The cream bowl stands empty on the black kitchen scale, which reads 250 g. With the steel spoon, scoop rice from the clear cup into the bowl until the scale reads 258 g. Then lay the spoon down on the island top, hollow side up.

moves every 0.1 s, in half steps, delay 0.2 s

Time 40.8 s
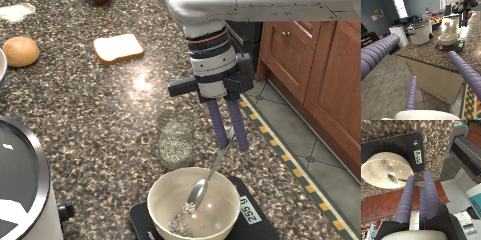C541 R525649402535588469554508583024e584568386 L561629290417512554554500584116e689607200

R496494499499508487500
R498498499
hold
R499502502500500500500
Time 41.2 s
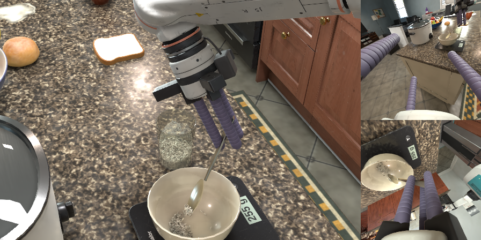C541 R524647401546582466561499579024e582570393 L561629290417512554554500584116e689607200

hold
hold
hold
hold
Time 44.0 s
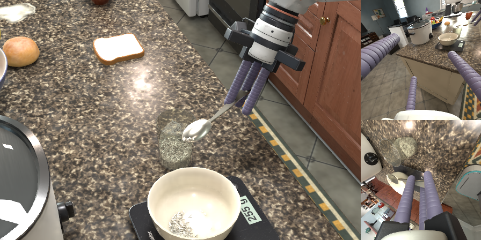C541 R528656437463587468524543587024e590560384 L561629290417512554554500584116e689607200

R485456523536506456500e503532418
R478452504540500447500e498542420
R473460494540500447500e494546436
R470470489537500452500e491546454
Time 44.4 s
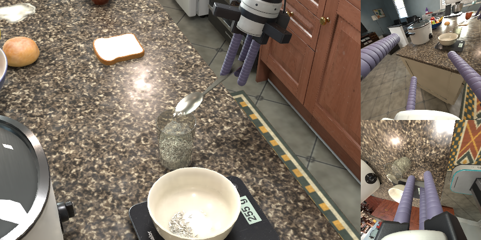C541 R527648448480597488541520589024e588565380 L561629290417512554554500584116e689607200

R470482487533500458500e489544468
R471488485530500463500e485540481
R470498483525500464500e483542495
R469520485524500467500
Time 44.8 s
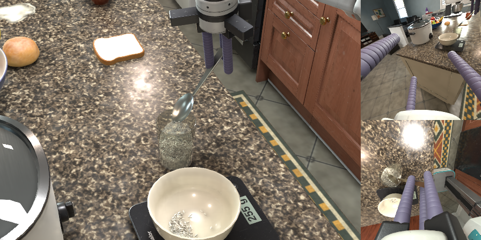C541 R520640445520596519540474588024e581579377 L561629290417512554554500584116e689607200

R470538489521500471500
R477544493517500478500
R486540498511500484500
R498536501501500496500
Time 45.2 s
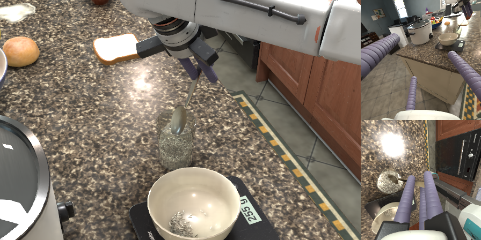C541 R513644442542583535531450581024e574591385 L561629290417512554554500584116e689607200

R505532506494500507500
R510528507486500519500
R514528510480500527500e527466427
R518526511478500531500
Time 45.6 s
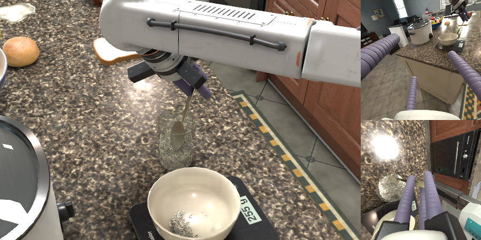C541 R513652442543583535530450581024e574593383 L561629290417512554554500584116e689607200

R519526512478500531500
R521526512477498531500
R523526515476498533500
R523526515476500533500e528458467
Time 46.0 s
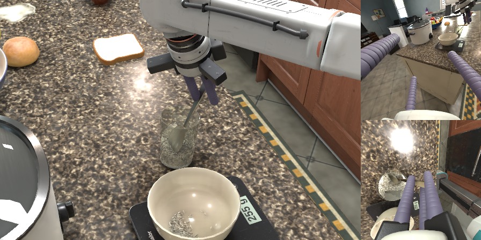C541 R517657444522595520539472588024e579585375 L561629290417512554554500584116e689607200

R521522514475500530500e529460473
R519518514477500529500
R519512514480500525500
R519504514481500524500
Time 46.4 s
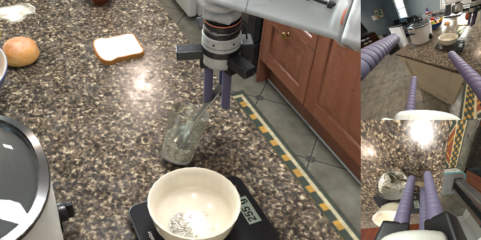C541 R521662446501600504542496590024e581579375 L561629290417512554554500584116e689607200

R515496513482500520500
R507492506479502515500e522460502
R500492500478504512500
R493496496480504511500
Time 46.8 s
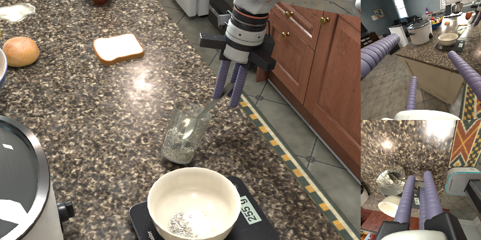C541 R525662448481597488541519589024e584569383 L561629290417512554554500584116e689607200

R491500495485502515500
R490506497497498526500
R493510502506494535500e525480449
R496508505501496532500e522480467
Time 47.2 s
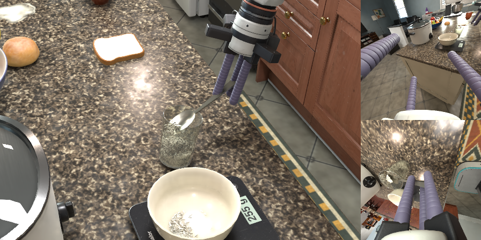C541 R524661447470592476540535585024e586565388 L561629290417512554554500584116e689607200

R500506506489498524500e519474499
R502504507479500515500
R503502505475500507500
hold
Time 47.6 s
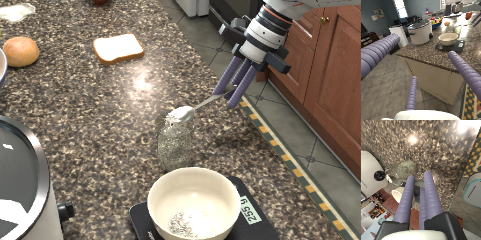C541 R523662447452584475530543585024e587563391 L561629290417512554554500584116e689607200

R500502500496500501500
hold
hold
hold
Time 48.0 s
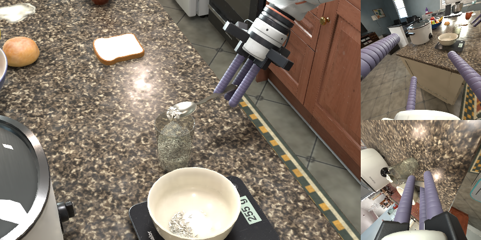C541 R524662448450579466528553580024e588561399 L561629290417512554554500584116e689607200

hold
hold
R501500498498498499500
R500498492
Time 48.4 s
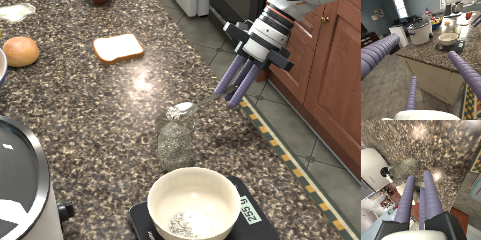C541 R524662447450579466529553580024e588561399 L561629290417512554554500584116e689607200

R503494482499494502500
R504492472499490502500
R503492461498484499500e519480447
R503496453498480499500e518484445
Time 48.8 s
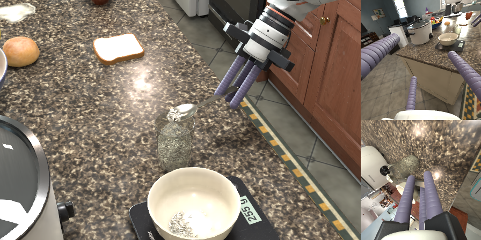C541 R524661445450579464526553580024e588560398 L561629290417512554554500584116e689607200

R502504444500476500500e520486445
R501506440500474500500e520488445
R499506437501476498500e518490439
R499506439503478497500e521492429
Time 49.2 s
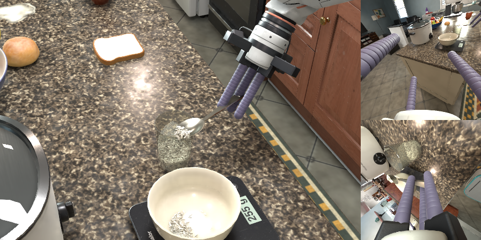C541 R525660432457579456513553584024e590559392 L561629290417512554554500584116e689607200

R498508441508484494500e524496415
R499506446513490491500e531498401
R502502451515496485500e534502395
R504500457516502480500
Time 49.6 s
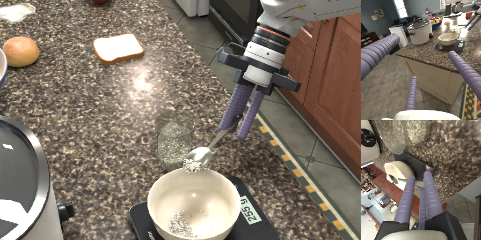C541 R525661419466583455502549587024e591560381 L561629290417512554554500584116e689607200

R504492466513508470500
R505486474509512463500
R507482483506516458500e522488475
R506478487503518455500e516484496
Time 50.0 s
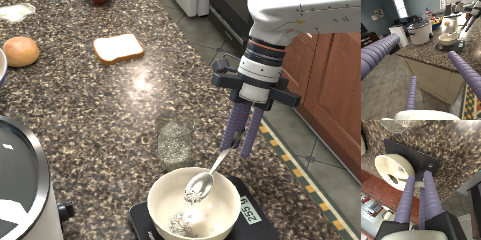C541 R526660409482592465513537592024e594562370 L561629290417512554554500584116e689607200

R503474488501520454500
R499474487501520454500
R495476488502520457500
R493478490502520457500
